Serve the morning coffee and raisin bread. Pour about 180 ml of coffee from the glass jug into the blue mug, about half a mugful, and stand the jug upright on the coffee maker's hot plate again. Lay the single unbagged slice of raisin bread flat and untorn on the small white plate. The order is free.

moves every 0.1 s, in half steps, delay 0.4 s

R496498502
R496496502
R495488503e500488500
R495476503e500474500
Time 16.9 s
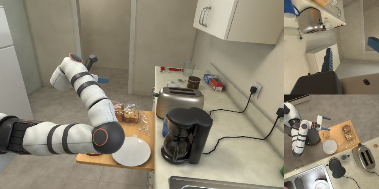C527 R467573426549533581413510549096e483575337

R495464503e501464502
R495456503e498456496
R495448503e490440483
R495446503e488434479
R495448503e492444488
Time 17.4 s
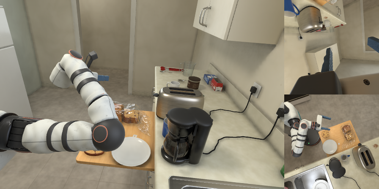C527 R467568426549533581413510549096e483570337

R493450503e495448494
R495454503e501458502
R495452503e498452496
R495454504e499456498
R495456503e506466508
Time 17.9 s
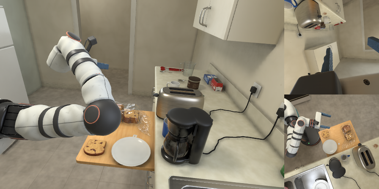C527 R467554425549533581413510548096e481554333

R493454503e502460504
R495454504e504464505
R495452503e499456498
R495454503e501460502
R495454503e501458502
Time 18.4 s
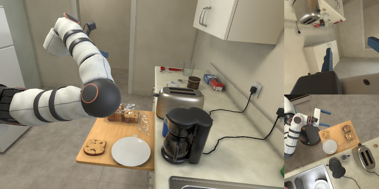C527 R467542426549533581413510548096e481541333

R495452503e500458500
R495458503e509474515
R493468503e520492533
R495478504e513494523
Re503494507
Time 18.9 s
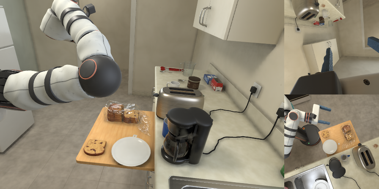C527 R467531425549533581413510548096e481531333

hold
hold
hold
hold
hold
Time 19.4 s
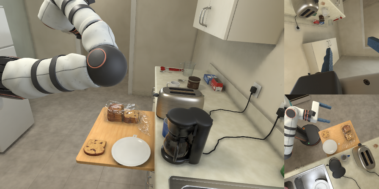C527 R467525426549533581413510549096e483527337

R490502507498498501500
R480512518495490504500e504504514
R464526532493482508500
R449542546488472512500
R430558557484462518500
R412572561483454525500e513544556
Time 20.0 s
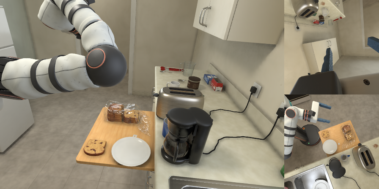C527 R466525426548533581413510548096e483527337

R395580558483448534500e510556555
R382582550485446544500e506574555
R379580543490450553500e500592551
R383574537494456562500
R395568531496464572500
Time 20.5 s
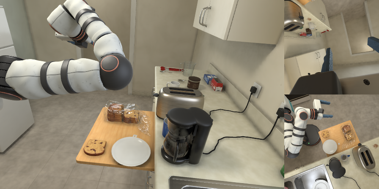C527 R449541440512550586401497515096e487538351

R418564527499478578500
R451566527500496580500
R483576525497514579500
R516594521492532572500
R545616512488546563500
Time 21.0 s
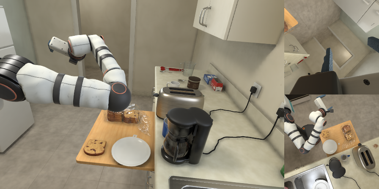C527 R420562450450542575420444479096e483568360

R567640493482558552500
R578660468475566540500
R581672442468566530500
R577676415462564522500
R565668394460560514500e421496416
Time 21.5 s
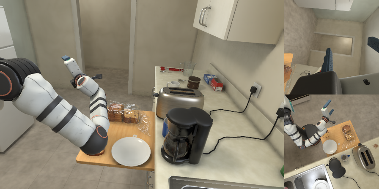C527 R422584455449512586467406493096e467592346

R554650384460552508500e426488426
R541626384462544504500e437482441
R527598397468534502500
R517570419476524500500
R509542449484514499500
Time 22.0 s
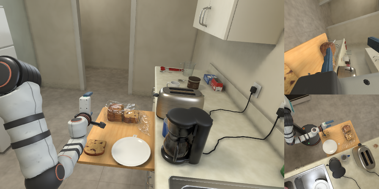C527 R444634434505535593505406535096e439598317

R503520479491506500500
hold
hold
hold
hold
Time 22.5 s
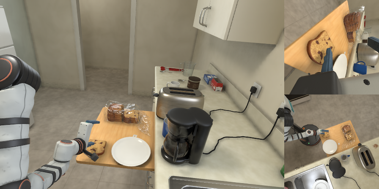C527 R449653412525555580517416552096e431594310

hold
R497498504
R495498504
hold
hold
hold
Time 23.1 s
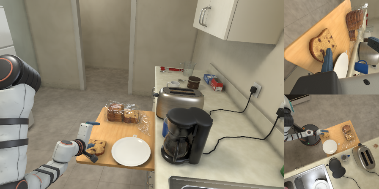C527 R450654412525556579517417553096e430594310

R502512510500500500460
R505524515500500500460
R507530514500500500460
R505530511500500500465
R502520499
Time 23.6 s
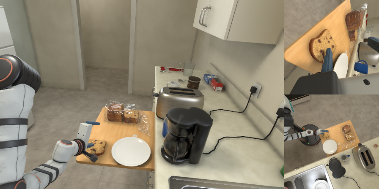C527 R449654412525556579517417553096e430595311

R497508484
R496504467502500499500
R496502453504500498500
R496500444504498498500
R495500443504498500500
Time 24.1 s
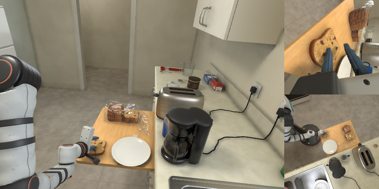C527 R451661415526556579517417553035e434597314

R494502454504500500500
R495502469
R497500484
hold
hold
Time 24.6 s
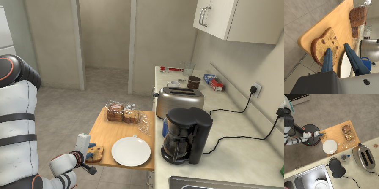C527 R450661402526553581516415550035e441589308

hold
hold
R497494499504500498500
R494488492505500497500
R488486470504500498500
R482492451504500498500
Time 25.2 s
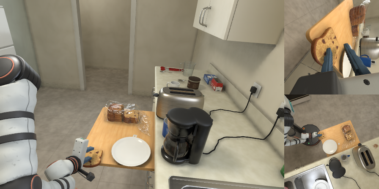C527 R450661397526552581516414549035e442586306

R481512449
R483534459
R492550482
R500554504
R506538522
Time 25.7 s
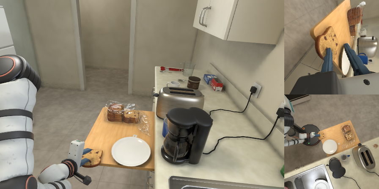C527 R447659389527548583515412546035e440582301

R508518532
R507500530
R504486522
R501482513
R499484507
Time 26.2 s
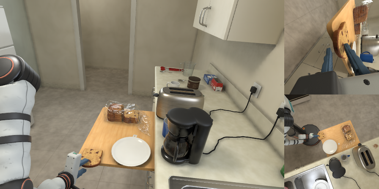C527 R447670388527548584515412545035e438589306

R500490504
R499496503
hold
R498500501500500500475
hold
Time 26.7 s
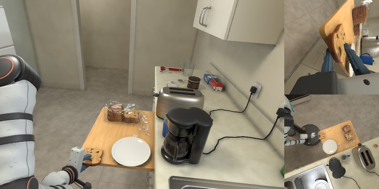C527 R448666392527548583515412546035e440588306

hold
hold
R498500501500500500497
hold
hold
R499502503
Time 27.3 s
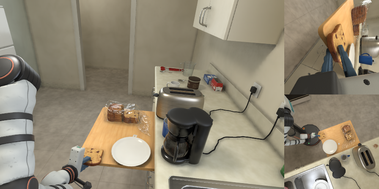C527 R448666392527548583515412546011e440588306

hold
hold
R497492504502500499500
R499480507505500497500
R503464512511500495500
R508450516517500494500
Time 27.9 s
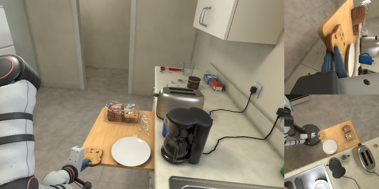C527 R448666392527548584515412545008e440588306

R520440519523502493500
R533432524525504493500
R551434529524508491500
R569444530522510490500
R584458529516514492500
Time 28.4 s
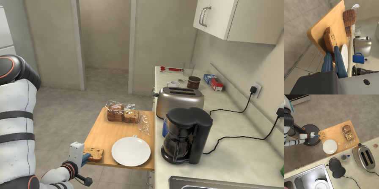C527 R449657394529538588512408536010e441586305

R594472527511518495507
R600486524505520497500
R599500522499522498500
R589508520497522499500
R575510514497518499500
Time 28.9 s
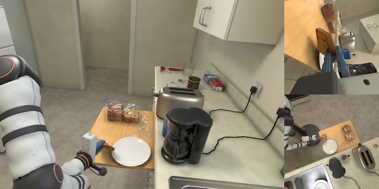C527 R468643401538520590508402518012e453582308

R553508509498512501514
R534504506498508501500
R517502503497506499490
R504500503499502498490
R498500501500500500490
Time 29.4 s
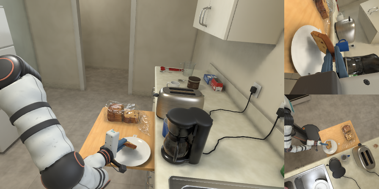C527 R492644406552520583511402517023e462583317

R498500501500502500496
hold
R496500502500500500496
hold
hold
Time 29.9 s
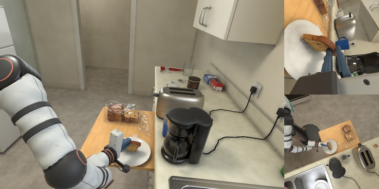C527 R495644406555521581512402517014e463583318

hold
R497500495496500502500
R494502487494502505500
R490506478490502507500
R486510471488502508500
